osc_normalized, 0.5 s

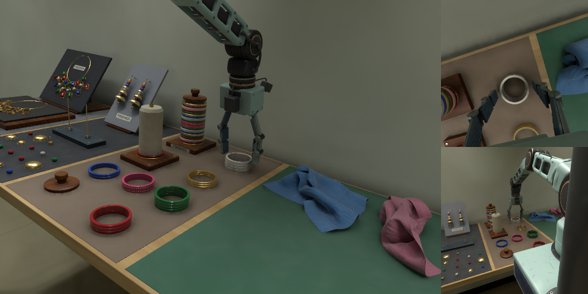R 743 -91 42, 14 -1 -99, -3 -100 0, 89. Base. Camera 14 -524 355, 78 53 -34, 59 -80 9

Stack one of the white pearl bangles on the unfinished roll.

[0.000, 0.000, 0.000, 0.000, 0.000, 0.000, 0.07, 0.000, 0.000, 0.000]
